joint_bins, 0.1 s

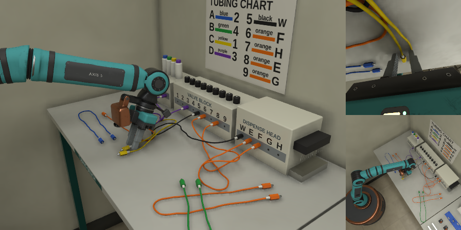R joints 22 20 86 -6 100 166, 696 -280 869, -45 6 -89, -12 -99 0, 27. Camera 196 -1045 1384, 61 68 -42, 73 -68 -3

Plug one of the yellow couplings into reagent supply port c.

127 127 130 128 127 129 63
